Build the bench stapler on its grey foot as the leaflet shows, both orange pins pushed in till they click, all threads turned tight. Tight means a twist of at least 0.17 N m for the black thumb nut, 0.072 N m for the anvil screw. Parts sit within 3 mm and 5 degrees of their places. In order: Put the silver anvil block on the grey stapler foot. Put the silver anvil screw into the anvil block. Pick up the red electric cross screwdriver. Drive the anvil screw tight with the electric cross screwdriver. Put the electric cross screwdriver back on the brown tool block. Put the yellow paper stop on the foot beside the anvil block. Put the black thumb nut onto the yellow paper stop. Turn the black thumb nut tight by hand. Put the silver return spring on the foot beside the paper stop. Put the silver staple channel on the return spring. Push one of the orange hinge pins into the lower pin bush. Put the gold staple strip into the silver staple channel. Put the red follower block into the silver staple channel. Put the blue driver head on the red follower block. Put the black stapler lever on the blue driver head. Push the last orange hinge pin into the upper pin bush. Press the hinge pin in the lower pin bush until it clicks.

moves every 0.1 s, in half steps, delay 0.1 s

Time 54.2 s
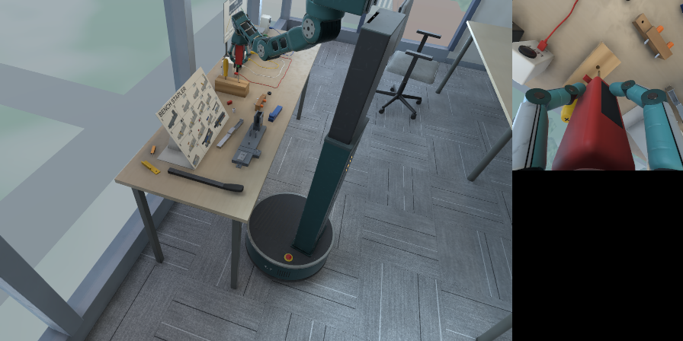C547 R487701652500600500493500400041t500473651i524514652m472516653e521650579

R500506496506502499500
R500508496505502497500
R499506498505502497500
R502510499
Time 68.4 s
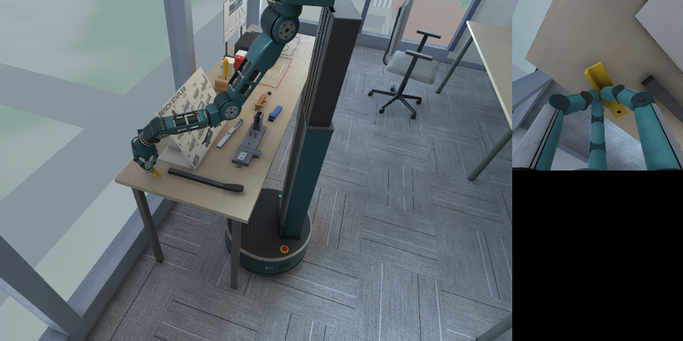C547 R400737474490599499599510487003t500493652i512507651m493504651e480672500

R577450450490498522500t500509495i489494494m511494494
R583454462497488530500i488493494m511494493
R582468490495484540500t500510495i488493493m511493493
R574480517489486546500
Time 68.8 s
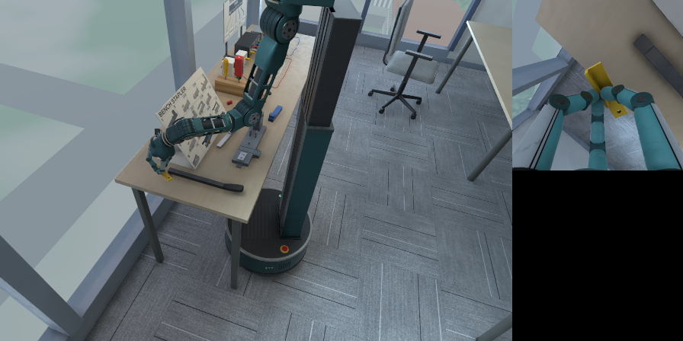C547 R416726463470595491595529490002t500494652i512507651m493504651e501681504

R551492537479490538500
R529502543475494526500
R511504528484498512500
R502504510494500504500t500506497i492495496m507496496
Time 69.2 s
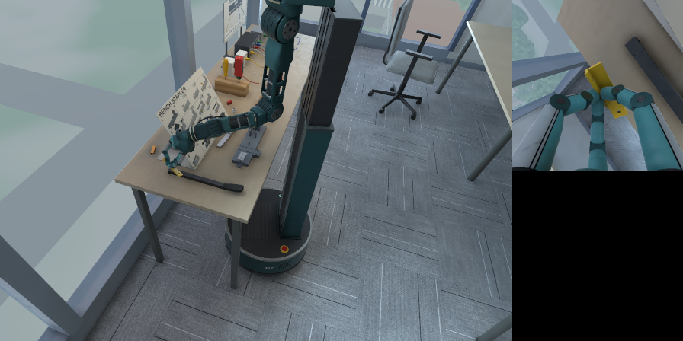C547 R426725471449583476586550489002t500494652i512507651m493504651e523686519

R498502500
hold
hold
B498500504
